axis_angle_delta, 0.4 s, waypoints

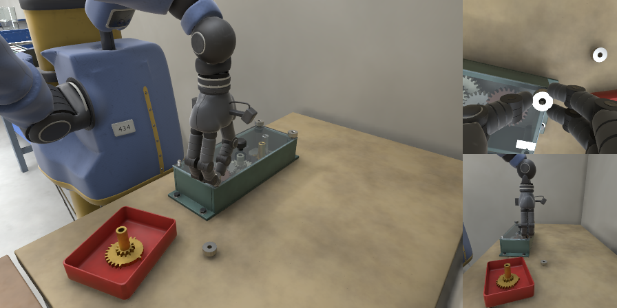R 594 -97 927, 0 -1 -100, 17 -99 1, 17, tips 0 -20 176, 15 19 178, -15 20 178. Base. Camera 1000 -501 1283, -58 65 -48, 74 67 0

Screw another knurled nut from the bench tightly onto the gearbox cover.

position: 0.2 0.0 0.0; rotation: -0.01 -0.01 -1.00 45.7; gripper: 0.2; thumb: 0.0 1.1 -0.4; index: 0.0 -0.8 -0.3; middle: 0.0 -0.7 -0.2
base: 0.0 0.0 0.0
